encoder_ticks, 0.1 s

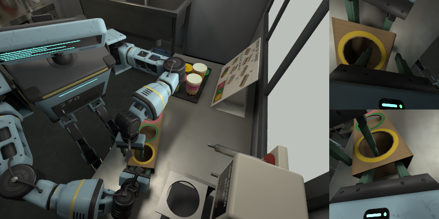R joints 110 14 -93 57 -36 74 -94, 541 31 19, -46 72 -52, 85 53 0, 54. L joints 127 21 -98 105 -93 77 -145, 481 26 41, 10 -10 -99, -76 -64 -1, 66. Torso joints 330. Base. Camera 801 -117 751, -45 46 -77, 69 73 3
3301,2212,989,2700,1633,2894,982,54,3491,2292,934,3248,994,2922,394,66,330,0,0,2048

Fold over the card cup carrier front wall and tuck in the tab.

3305,2211,994,2666,1635,2924,968,55,3513,2290,936,3245,1017,2926,390,106,330,0,0,2048
